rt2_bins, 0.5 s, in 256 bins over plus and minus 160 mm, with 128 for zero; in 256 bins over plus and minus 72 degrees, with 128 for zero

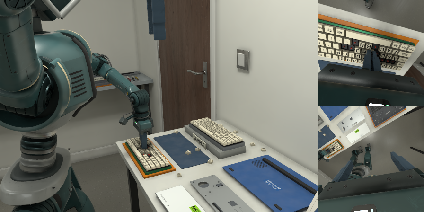R 328 -255 552, 0 0 -100, 0 -100 0, 110. L 294 300 42, 1 1 -100, -27 96 1, 3. Base. Camera 275 -852 599, 8 94 -32, 99 -10 -6

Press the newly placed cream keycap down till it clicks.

0 128 128 128 128 128 128 0 128 128 140 128 128 128 240 128 128 128
